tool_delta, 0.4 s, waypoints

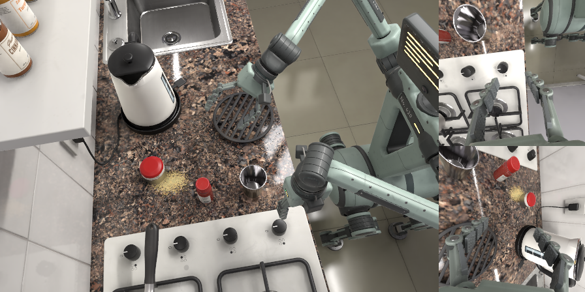R -42 776 523, -63 73 -26, -78 -59 22, 99. L 130 784 254, 0 100 0, 97 0 25, 60. Camera 940, -6 87 48, 100 7 0

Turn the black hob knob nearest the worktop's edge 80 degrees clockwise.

R519528604479524572500 L500473542500500435500
